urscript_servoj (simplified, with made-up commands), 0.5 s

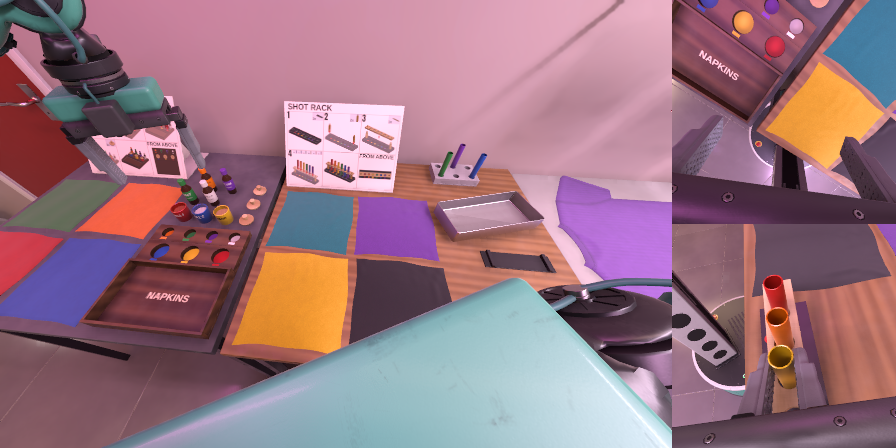R joints 36 137 -113 118 -7 60 -157, 56 -512 936, 33 69 -64, 90 -43 0, 19. L joints 118 37 -93 105 -65 98 -111, 514 138 1192, 0 0 -100, 0 -100 0, 110. Torso joints 632. Base. Camera 124 -28 1418, 60 -22 -77, -35 -94 0
right: servoj([0.6247, 2.3852, -1.9755, 2.0639, -0.1159, 1.0480, -2.7463])
right: rq_move(211)
left: servoj([2.0547, 0.6446, -1.6225, 1.8299, -1.1340, 1.7019, -1.9368])
left: rq_move(0)
set_torso([0.632])
set_base([0.000, 0.000, 0.0000])

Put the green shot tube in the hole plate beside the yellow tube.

right: servoj([0.6238, 2.3842, -1.9745, 2.0615, -0.1154, 1.0504, -2.7452])
right: rq_move(170)
set_base([0.000, 0.000, -0.0001])
